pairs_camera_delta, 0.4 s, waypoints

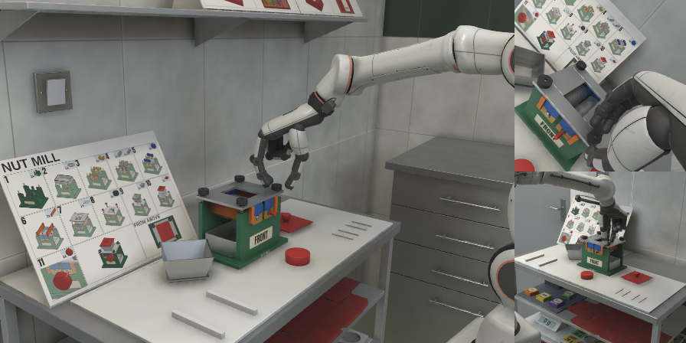R 51 20 1240, -6 95 29, -95 -14 28, 32, tips 21 40 176, 33 92 178, 9 93 178, -14 57 94, -30 55 85. Base. Camera 530, 2 -96 -27

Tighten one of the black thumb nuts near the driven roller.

position x=+0 y=+2 z=+3 rotation rx=+0.0 ry=-28.8 rz=-8.2 grip=+1 thumb thumb_x=+0 thumb_y=+0 thumb_z=+0 index index_x=+0 index_y=+0 index_z=+0 middle middle_x=+0 middle_y=+0 middle_z=+0 ring ring_x=+0 ring_y=+0 ring_z=+0 little little_x=+0 little_y=+0 little_z=+0 | base forward=+0 left=+0 turn_left=+0.0
